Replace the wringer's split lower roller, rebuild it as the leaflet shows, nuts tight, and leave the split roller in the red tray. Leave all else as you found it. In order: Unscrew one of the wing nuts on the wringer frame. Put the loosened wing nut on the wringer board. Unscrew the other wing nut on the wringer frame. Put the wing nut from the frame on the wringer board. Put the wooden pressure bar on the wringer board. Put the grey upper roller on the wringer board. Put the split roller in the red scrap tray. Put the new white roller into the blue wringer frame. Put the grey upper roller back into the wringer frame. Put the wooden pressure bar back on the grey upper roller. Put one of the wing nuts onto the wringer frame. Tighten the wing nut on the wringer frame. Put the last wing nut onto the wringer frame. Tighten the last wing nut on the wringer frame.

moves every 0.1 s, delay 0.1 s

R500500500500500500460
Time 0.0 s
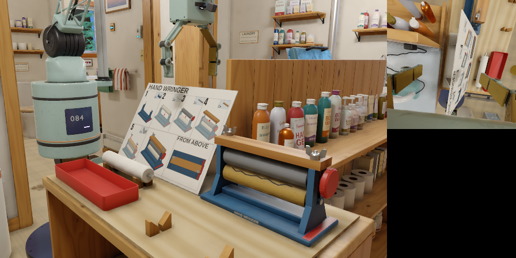C513 R501513505500600500426500433176e433351562

R500500496500499500460
R499499490500498500460
R498497478500495500460
R497495465500491500460
R497494454500489500460
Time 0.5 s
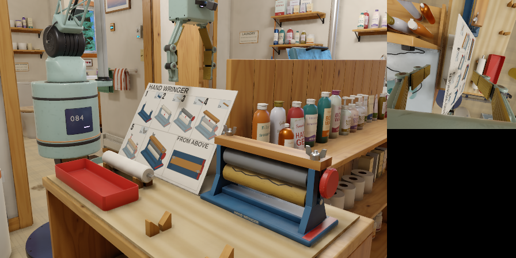C513 R501512497500600500431500427123e432353558

R496494447500488500460
R496494445500487500460
R496493444499486500460
R496494444498486500460
R498495444498485499460
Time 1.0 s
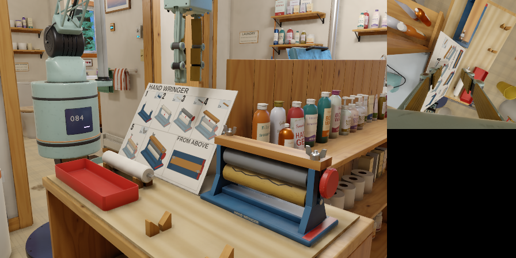C513 R498508472500600502449501414058e431360546

R504500448498484499460
R512505453498483500463
R525513465498482500500
R537522478498482500500
R544529492498483499500
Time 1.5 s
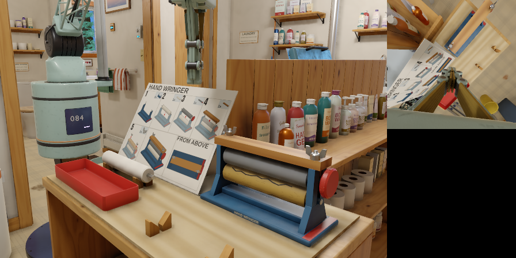C513 R506512448499600502480502402000e438378528

R548531503497485499500
R546530508497487499500
R543527510498488499500
R535523508498490498500
R526516507499493498500
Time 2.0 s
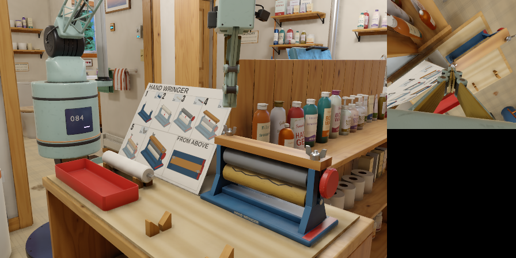C513 R526525449498600501501501400000e451392527

R517509505499496498500
R510506503499498498500
R504504502
hold
hold
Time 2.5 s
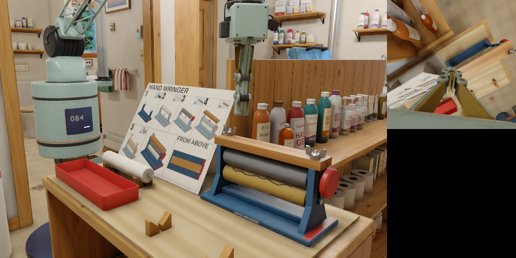C513 R533529451500600500507500400000e456397527

hold
R500501500500499500500
R498505503
R497510507
R497514507
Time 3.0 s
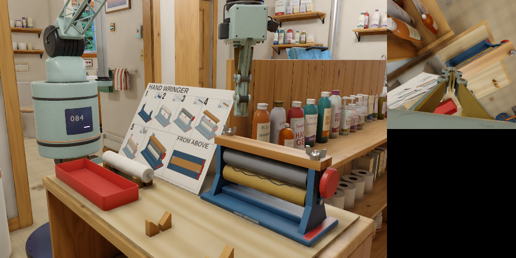C513 R532531452500600500508500400000e456396528

R498517505
R499516502
R498512502
R494506503
R487503504
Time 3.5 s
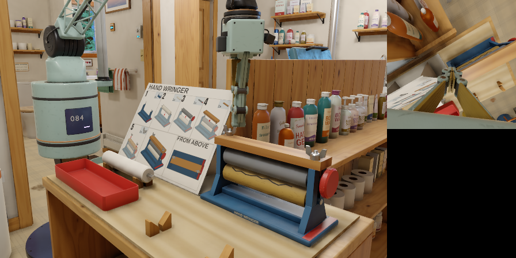C513 R531538454500600500508500400000e456398527

R475500501
R465500497
R469500489
R482499480
R495500471
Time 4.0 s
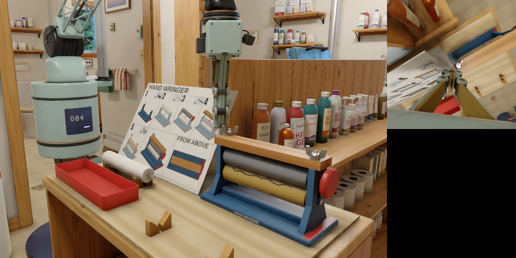C513 R518538452501600500508499400000e450391527

R504501466
R516501474
R528502488
R535500500
R536500507
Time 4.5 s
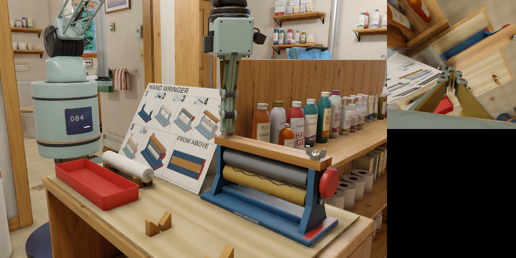C513 R526538441500600501508501400000e454404519

R524500519
R509500529
R497500532
R489500529
R476499516
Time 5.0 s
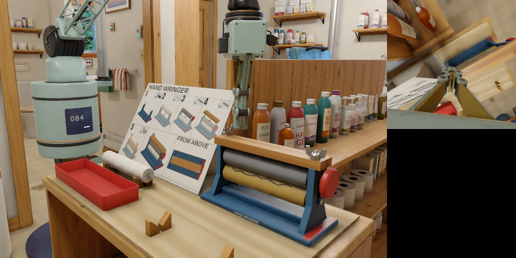C513 R531538453500600499508499400000e457398527

R465499503
R465499492
R474500485
R488500475
R499500466
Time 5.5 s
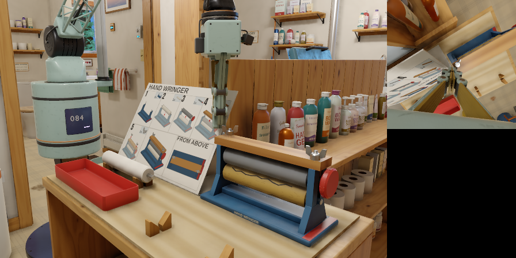C513 R518538451501600500508499400000e449391526

R511501470
R521501481
R532501494
R538500502
R530501514
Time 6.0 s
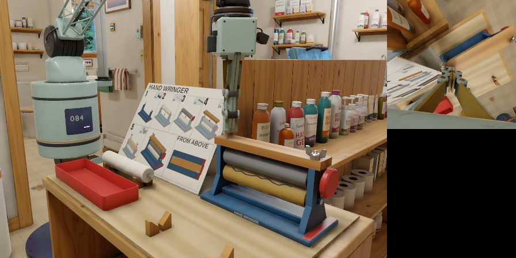C513 R526538441500600501508501400000e453403519

R515500524
R502500531
R495500533
R482499524
R470498508
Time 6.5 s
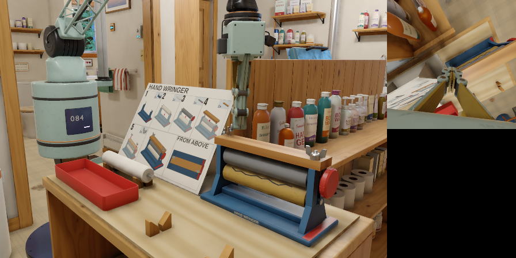C513 R530538455500600499508499400000e456396528

R465499496
R467500490
R481500479
R495501469
R506500468
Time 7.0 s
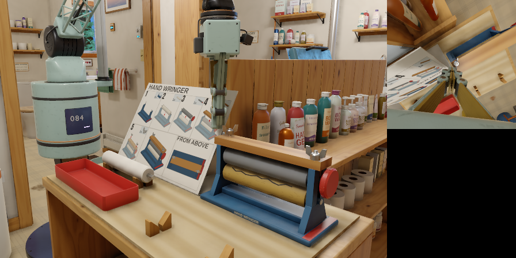C513 R518538450501600500508499400000e449391525

R514500475
R527501488
R537501499
R535501510
R524500518
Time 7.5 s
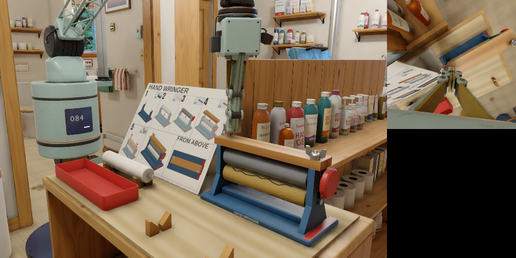C513 R530538442499600501508501400000e456406520

R509500528
R499500534
R487500528
R476499515
R467500502
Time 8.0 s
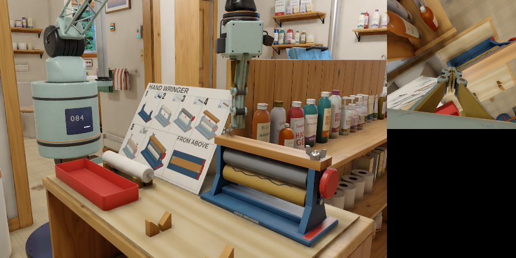C513 R528538455500600499508499400000e455395528

R463499495
R473499482
R488501473
R501501468
R508501470
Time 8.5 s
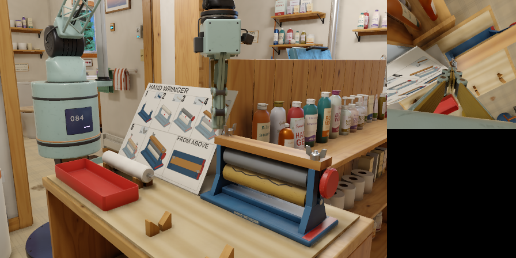C513 R518538448501600500508500400000e449392524

R522501481
R534501494
R537501504
R530501512
R516501524
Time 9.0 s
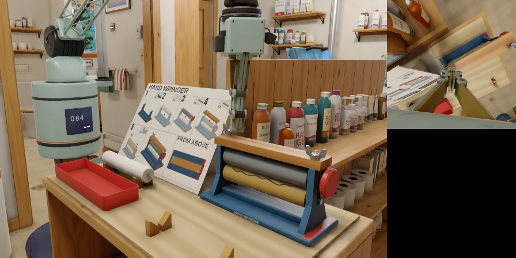C513 R531538443499600501508501400000e457406521

R504502533
R492499531
R482499521
R470499508
R463499499
